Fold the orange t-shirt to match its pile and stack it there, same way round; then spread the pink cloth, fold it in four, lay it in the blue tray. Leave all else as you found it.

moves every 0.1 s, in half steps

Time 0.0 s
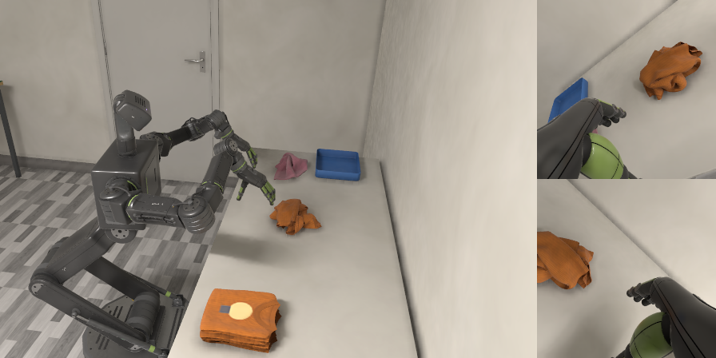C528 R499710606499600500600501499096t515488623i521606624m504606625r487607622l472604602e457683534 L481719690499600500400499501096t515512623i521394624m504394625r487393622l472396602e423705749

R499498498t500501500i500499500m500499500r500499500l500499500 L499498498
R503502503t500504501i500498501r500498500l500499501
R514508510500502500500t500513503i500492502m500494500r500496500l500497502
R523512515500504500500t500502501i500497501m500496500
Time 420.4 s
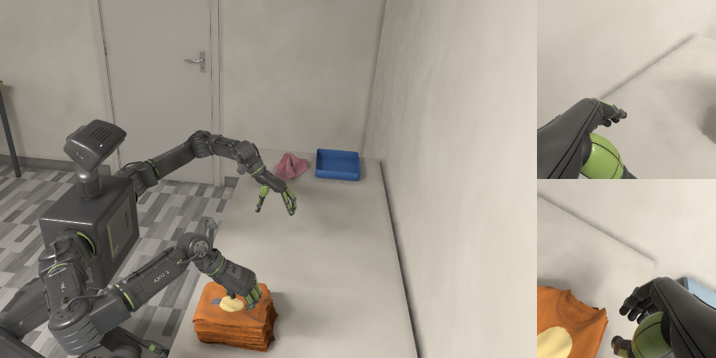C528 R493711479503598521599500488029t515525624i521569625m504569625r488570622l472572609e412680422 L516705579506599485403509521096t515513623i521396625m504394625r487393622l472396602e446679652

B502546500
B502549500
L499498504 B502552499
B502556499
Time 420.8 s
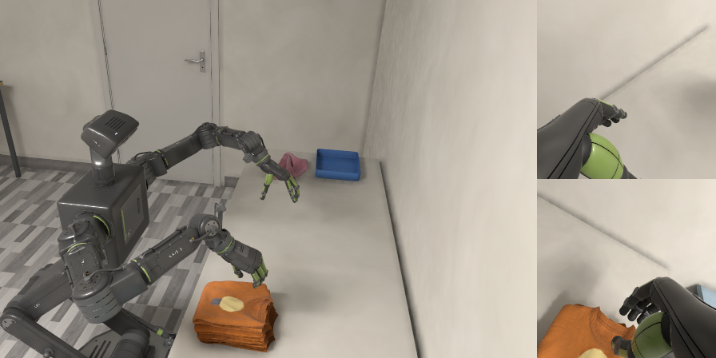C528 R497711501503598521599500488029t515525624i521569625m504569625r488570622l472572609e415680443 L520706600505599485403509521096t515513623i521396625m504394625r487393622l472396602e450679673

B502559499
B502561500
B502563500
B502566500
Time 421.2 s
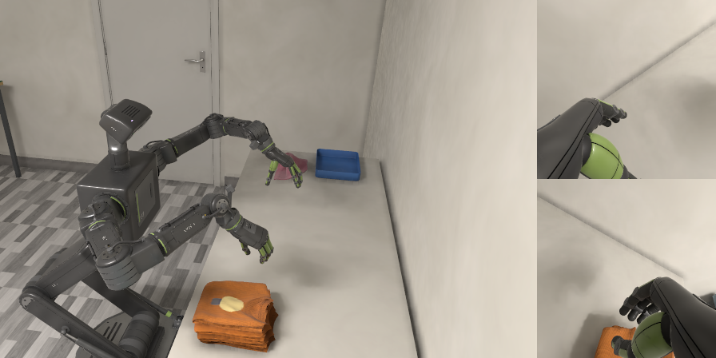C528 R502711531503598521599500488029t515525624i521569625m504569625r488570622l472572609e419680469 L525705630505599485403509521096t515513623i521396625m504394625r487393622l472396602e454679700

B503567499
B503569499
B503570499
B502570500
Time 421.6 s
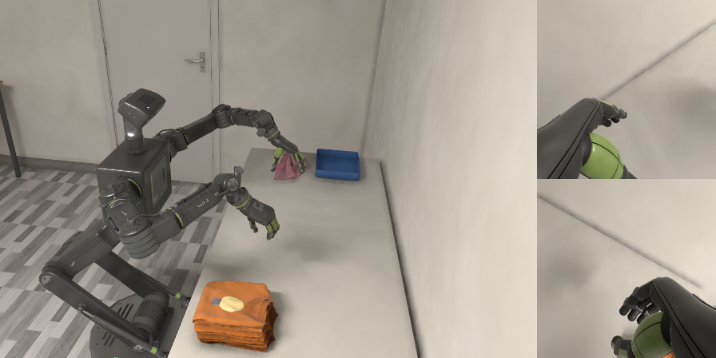C528 R506711557503598521599500488029t515525624i521569625m504569625r488570622l472572609e424680499 L530706656505599485403509521096t515513623i521396625m504394625r487393622l472396602e459679729

B502571500
B503571499
B503571499
B503571499
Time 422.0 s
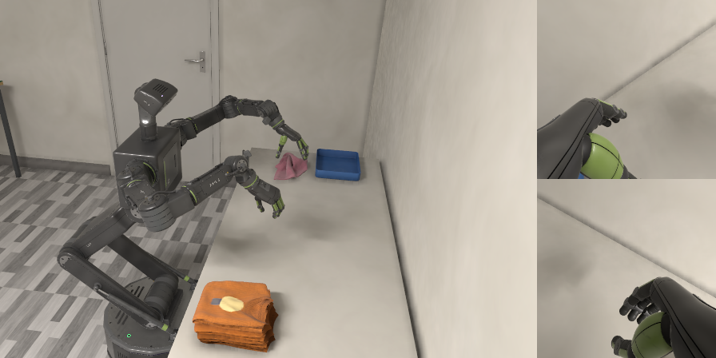C528 R512711591503598521599500487029t515525624i521569625m504569625r488570622l472572609e429680530 L536706691505599485403509521096t515513623i521396625m504394625r487393622l472396602e465679760

B503570500
B503569500
B502567499
B502565499
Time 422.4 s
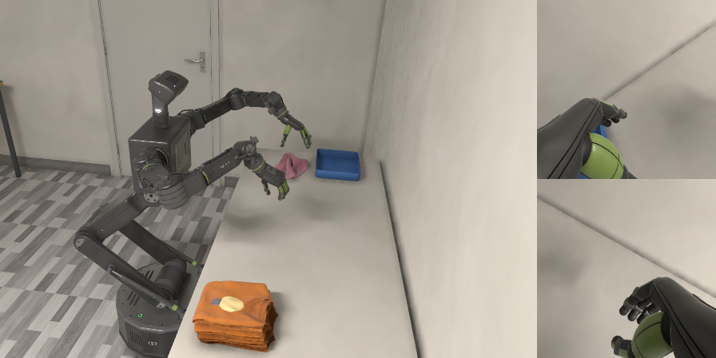C528 R517711618503598521599500487029t515525624i521569625m504569625r488570622l472572609e434680560 L541706717505599484403509521096t515513623i521396625m504394625r487393622l472396602e470679790

B502564499
B502562500
B502559500
B503556500
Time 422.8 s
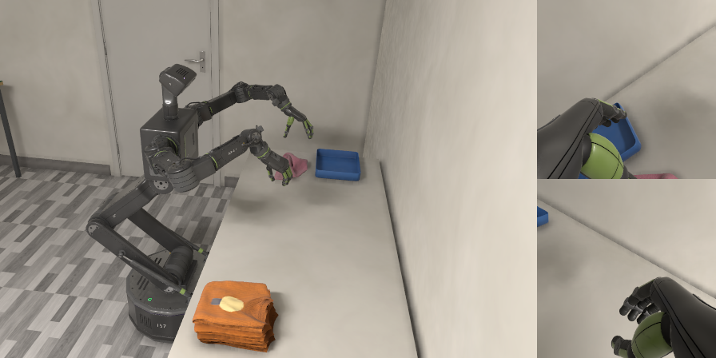C528 R522711648503598521599500487029t515525624i521569625m504569625r488570622l472572609e439680587 L546706747505599484403509521096t515513623i521396625m504394625r487393622l472396602e475679817

B503553499
B502550499
B501546500
B501542500
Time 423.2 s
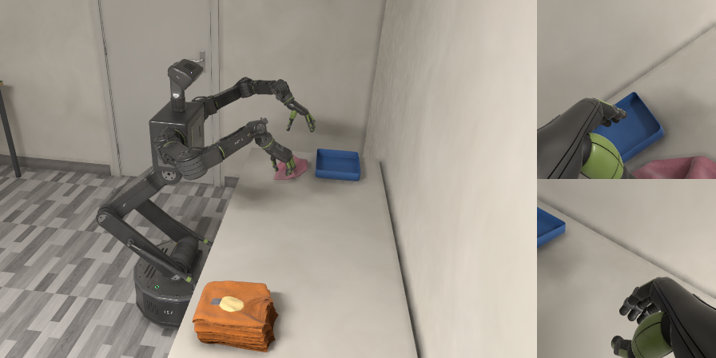C528 R526711669503598521599500487029t515525624i521569625m504569625r488570622l472572609e443680609 L550706768505599484403509522096t515513623i521396625m504394625r487393622l472396602e479679839

B501539500
B502535499
B502530499
B501526500
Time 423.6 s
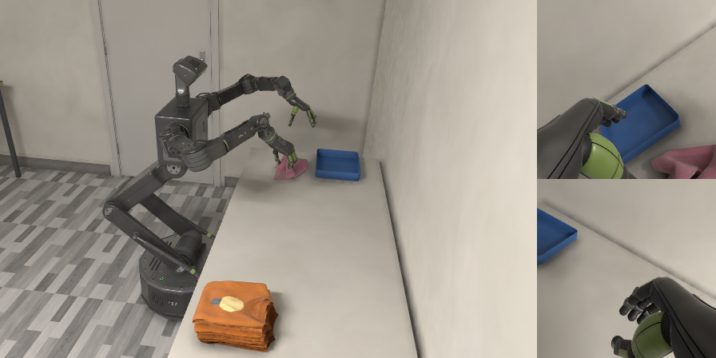C528 R528711683503598521599500487029t515525624i521569625m504569625r488570622l472572609e445680624 L552706783505599484403509522096t515513623i521396625m504394625r487393622l472396602e482679854

B500521500
B500517500
B501512500
B501508500
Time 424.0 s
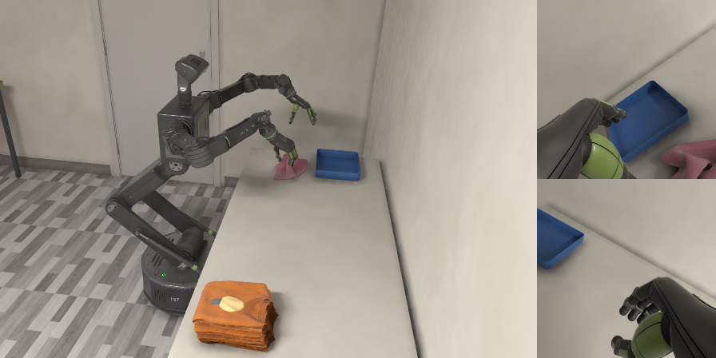C528 R529710690503598521599500487029t515525624i521569625m504569625r488570622l472572609e447680632 L553705789505599484403509522096t515513623i521396625m504394625r487393622l472396602e483679862

hold
hold
hold
hold
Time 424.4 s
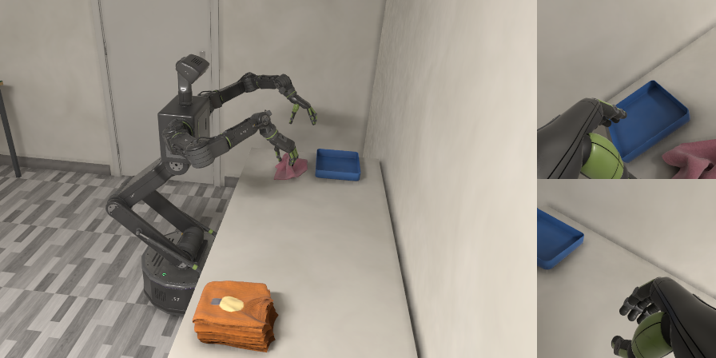C528 R529711690503598521599500487029t515525624i521569625m504569625r488570622l472572609e447680633 L553706789505599485403509522096t515513623i521396625m504394625r487393622l472396602e484679863

hold
hold
R495502519498498500500t500499500i500501500m500501500r500501500 L500502500502508498500t500497501i500501500r500502500l500501501
R491506538498496498500i500502500m500502500l500501500 L502506498501518496500t500492502i500504501m500502500r500504500l500503502
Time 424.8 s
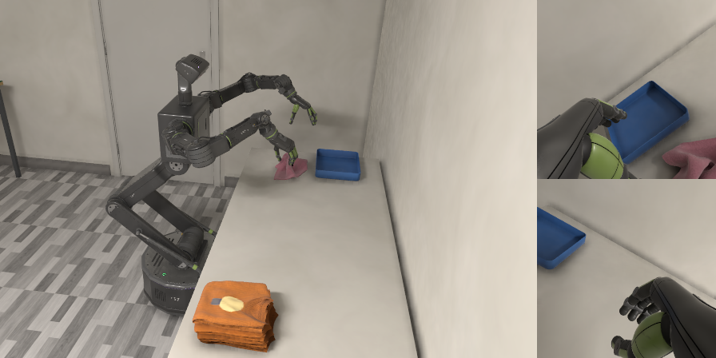C528 R529711693503598520599500488030t515524624i521569625m504569625r488570622l472572609e447680633 L554706789506599485404509526096t515511623i521399626m504394625r487395622l472396603e484679863

R491508550496496499500r500501500 L502510498501524496500t500497501i499500500m500501500
R491510554496496499500t500498500r500501500l500502500 L502512498503526495500t500491502i500502500m500504500r500504500l500503502
R490514556496496499500i500501500m500501500r500501500 L504514497503528495500t500499500i500499499m500505500r500503500
R489516554494496499500i500502500m500502500r500502500l500502500 L504516497503530495500t500497500i500500499r500505500l500503502
